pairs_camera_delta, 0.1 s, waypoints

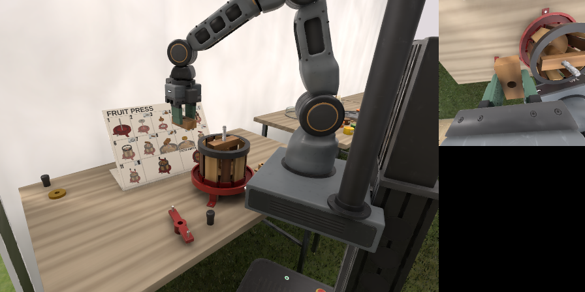R -109 -85 751, -4 92 38, 72 -23 65, 35. Base. Camera 500, 3 -92 -38

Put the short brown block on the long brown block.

position x=+83 y=-21 z=+41 rotation rx=+0.3 ry=-3.0 rz=-1.8 grip=-9 | base forward=+0 left=+0 turn_left=+0.0
